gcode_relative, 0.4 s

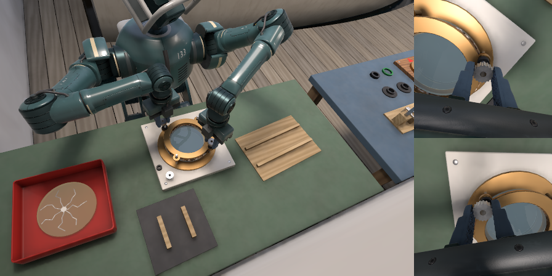R 296 -68 958, -1 0 -100, -25 97 1, 26. L 428 63 954, 1 0 -100, 94 35 1, 27. Base. Camera 787 -193 1652, -45 30 -84, 39 91 11

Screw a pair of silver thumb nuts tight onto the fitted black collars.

T1 G91 G1 X3.0 Y2.9 Z-3.9 A-0.1 B0.1 C-4.1 S16.2
T2 G91 G1 X-0.5 Y-0.6 Z-0.9 A0.0 B0.0 C0.2 S18.6
